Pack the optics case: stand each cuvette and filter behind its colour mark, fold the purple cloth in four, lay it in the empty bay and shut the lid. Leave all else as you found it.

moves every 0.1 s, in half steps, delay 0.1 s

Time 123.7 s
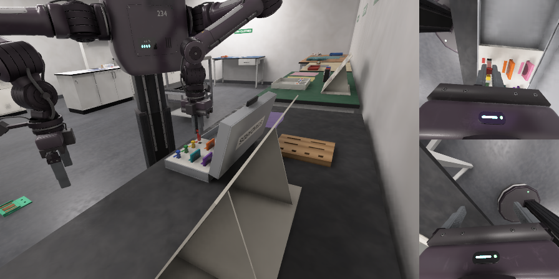C525 R397577370500600500450500587110e336479399 L484579435501600500584500446012e544470450

hold
hold
L502500502
L502504502
L502508502
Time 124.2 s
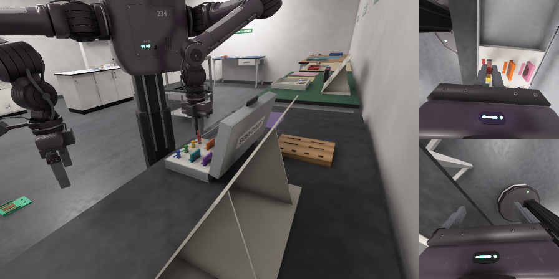C525 R397577370500600500450500587110e336479399 L484579435501600500584500446012e544470450

L502508502
L502506502
L500506502
L500504502
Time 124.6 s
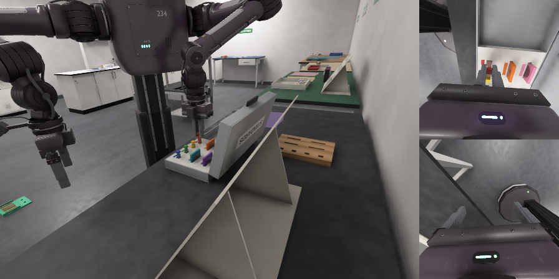C525 R397577370500600500450500587110e336479399 L484581435501600500584500446012e544471450

hold
hold
L500510502
L500520502
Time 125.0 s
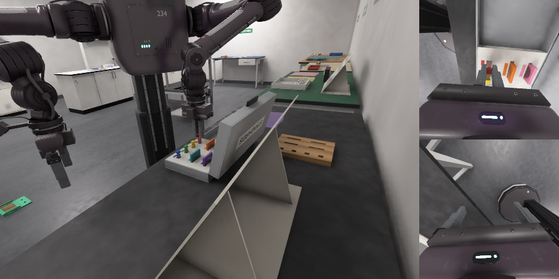C525 R397577370500600500450500587110e336479399 L484582435501600501584500446012e544472449

L500524502
L502522502
L500514502
hold
